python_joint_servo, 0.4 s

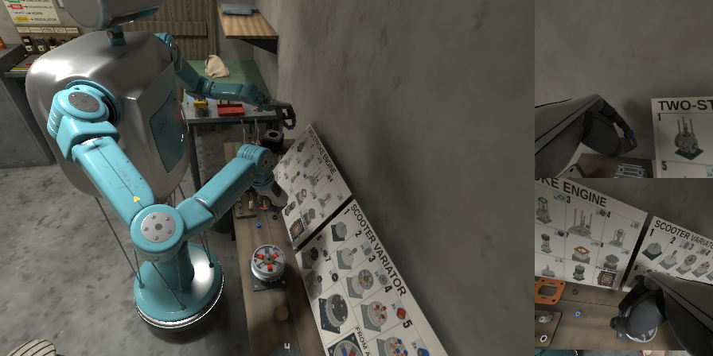R joints 59 42 -67 109 54 -84 77, 441 -150 208, -32 25 -92, 91 -18 -37, 8, tips 16 31 125, 15 64 126, 6 44 74. L joints 9 45 -17 117 7 -60 90, 515 314 229, 51 -34 -79, -72 -67 -18, 5, tips 16 -33 124, 16 -61 125, 7 -45 63. Torso joints 445. Base. Camera 445 -732 836, -1 75 -66, 100 6 6
right.servo_j([1.023, 0.728, -1.165, 1.896, 0.943, -1.465, 1.337])
right.gripper.move(0.008)
right.move_thumb(0.016, 0.031, 0.125)
right.move_index(0.015, 0.064, 0.126)
right.move_middle(0.006, 0.044, 0.074)
left.servo_j([0.155, 0.778, -0.296, 2.044, 0.114, -1.039, 1.571])
left.gripper.move(0.005)
left.move_thumb(0.016, -0.033, 0.124)
left.move_index(0.016, -0.061, 0.125)
left.move_middle(0.007, -0.045, 0.063)
torso.move(0.445)
base.move(0.000, 0.000, 0.000)

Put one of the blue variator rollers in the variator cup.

right.servo_j([0.973, 0.569, -1.120, 1.773, 1.018, -1.485, 1.552])
right.move_thumb(0.016, 0.030, 0.125)
right.move_index(0.015, 0.063, 0.126)
left.servo_j([0.131, 0.677, -0.407, 2.218, -0.033, -1.057, 1.567])
left.gripper.move(0.000)
left.move_thumb(0.017, -0.040, 0.123)
left.move_index(0.017, -0.055, 0.124)
left.move_middle(0.007, -0.045, 0.062)
